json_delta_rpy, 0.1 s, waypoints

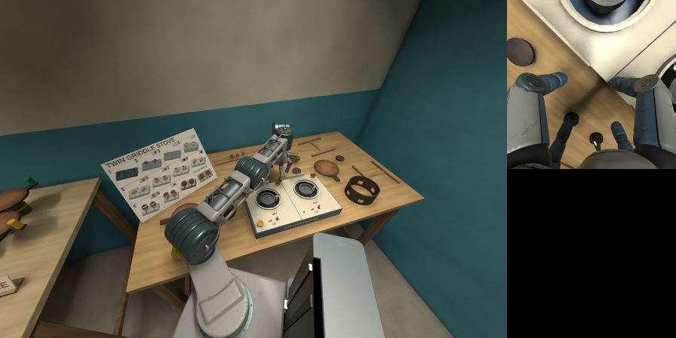R -6 -612 73, 0 1 -100, 87 50 0, 110, tips 0 -65 158, 54 0 157, 0 64 157, -64 0 158. Base. Head -77 42. Camera -42 81 724, 17 -72 -67, -97 -22 0

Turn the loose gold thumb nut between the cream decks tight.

{"arm": {"position": {"x": -6.0, "y": 17.4, "z": 0.6}, "rotation": {"roll": -0.3, "pitch": -0.2, "yaw": -0.3}, "grip": 0.69, "thumb": {"thumb_x": 0.0, "thumb_y": 0.4, "thumb_z": 0.0}, "index": {"index_x": 4.6, "index_y": 0.0, "index_z": 0.0}, "middle": {"middle_x": 0.0, "middle_y": -0.1, "middle_z": 0.0}, "ring": {"ring_x": 0.2, "ring_y": 0.0, "ring_z": 0.0}}, "base": {"forward": 0.0, "left": 0.0, "turn_left": -0.1}}
